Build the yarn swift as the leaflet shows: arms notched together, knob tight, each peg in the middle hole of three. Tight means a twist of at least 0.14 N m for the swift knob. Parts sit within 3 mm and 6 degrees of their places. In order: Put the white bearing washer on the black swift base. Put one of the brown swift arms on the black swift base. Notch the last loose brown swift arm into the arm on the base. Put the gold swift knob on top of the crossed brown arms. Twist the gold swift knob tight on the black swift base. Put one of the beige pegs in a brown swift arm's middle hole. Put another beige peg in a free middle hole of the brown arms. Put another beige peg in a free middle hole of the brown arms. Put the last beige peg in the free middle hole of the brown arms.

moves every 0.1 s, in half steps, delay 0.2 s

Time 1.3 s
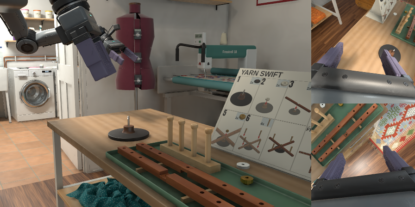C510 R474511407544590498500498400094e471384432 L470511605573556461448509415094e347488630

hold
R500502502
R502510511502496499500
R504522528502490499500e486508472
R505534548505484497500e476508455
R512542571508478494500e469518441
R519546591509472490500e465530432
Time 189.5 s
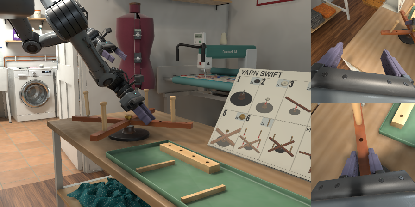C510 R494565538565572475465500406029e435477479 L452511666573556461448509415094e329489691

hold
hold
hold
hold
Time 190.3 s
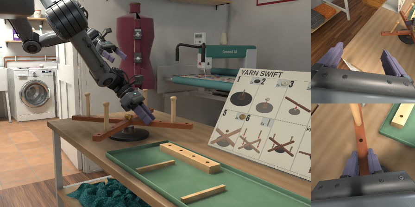C510 R494565538565572475465500406026e435477479 L452511666573556461448509415094e329489691

hold
hold
hold
hold
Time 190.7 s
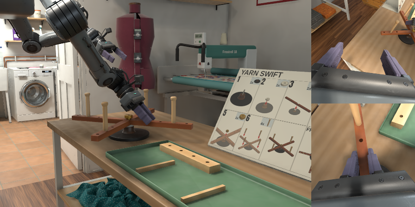C510 R494565538565572475465500406031e435477479 L452511666573556461448509415094e329489691

hold
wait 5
R500478500
R498454500
R492440490
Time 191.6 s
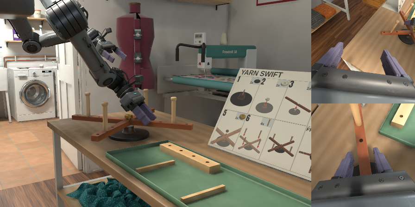C510 R494565538565572475465500406050e435477479 L452511666573556461448509415094e329489691

R484436480
R474430469
R468426461
R465424459
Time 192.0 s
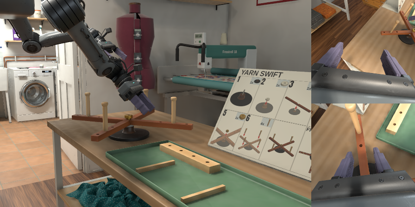C510 R492553536565572476465500406050e434470473 L452511666573556461448509415094e329489691

R463426458
R463430456
R463432456500502500500e475444467
R468444461e498442481
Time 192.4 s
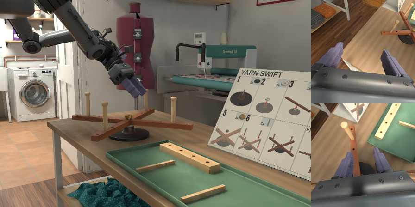C510 R484536527565572476465500406050e428458461 L452511666573556461448509415094e329489691

R475460467e516444494
R487476478e518460500
Re512482503
hold
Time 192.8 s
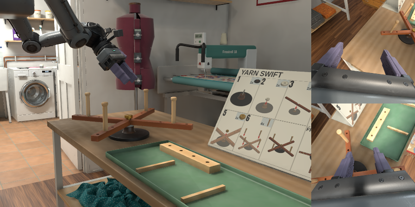C510 R477524519565572476465500406050e426447456 L452511666573556461448509415094e329489691

hold
hold
hold
hold
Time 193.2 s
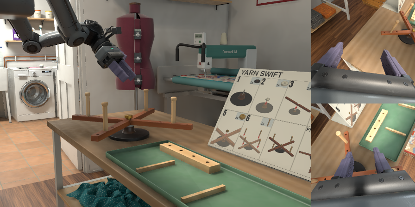C510 R476523518565572475464500407050e427445456 L452511666573556461448510415094e329489691

R499502498
hold
hold
hold
hold
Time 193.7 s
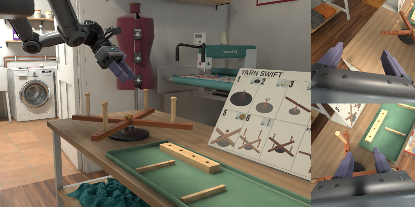C510 R476523518565572475464500407050e428444456 L452511666573556461448510415094e329489691

hold
hold
hold
hold
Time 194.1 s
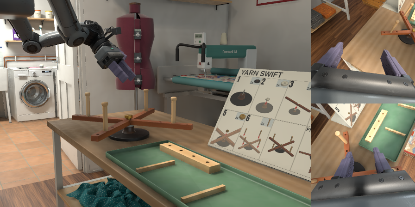C510 R476523518565572475464500407050e428444456 L452511666573556461448509415094e329489691

hold
hold
hold
hold
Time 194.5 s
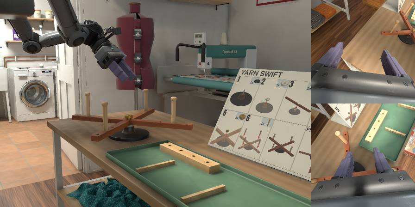C510 R476523518565572475464500407050e428444456 L452511666573556461448509415094e329489691

done
